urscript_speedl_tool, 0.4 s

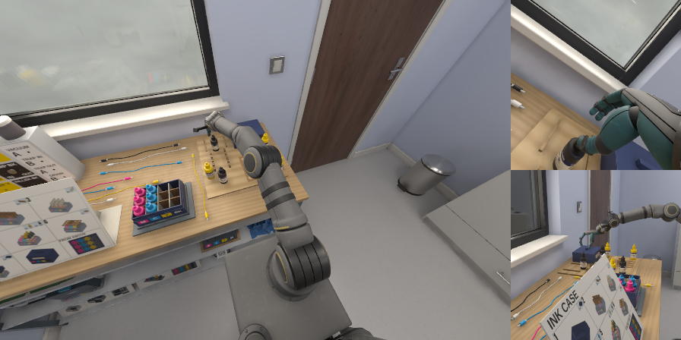R -240 549 706, -27 94 19, -21 -25 95, 38, tips 12 14 105, 20 64 105, 5 65 105. Base. Camera 712, 0 78 63, 100 0 0

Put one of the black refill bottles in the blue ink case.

speedl(in_tool([-0.023, 0.012, 0.028, -0.04, 0.01, 0.07]), a=5)
rq_move(134)
set_thumb([0.000, 0.000, 0.000])
set_index([0.000, 0.000, 0.000])
set_middle([0.000, 0.000, 0.000])
set_base([0.000, 0.000, 0.000])
